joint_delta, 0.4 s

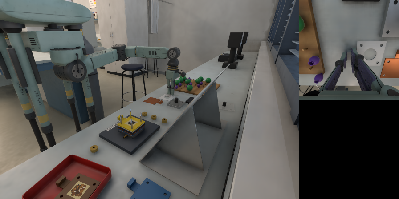R joints -98 97 91 87 82 90 12, 555 463 23, 0 0 -100, -1 -100 0, 11. Torso joints 561. Base. Camera 953 -372 386, -52 75 -42, 82 57 -1

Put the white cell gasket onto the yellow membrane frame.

R495525476533475519468489 B500500500
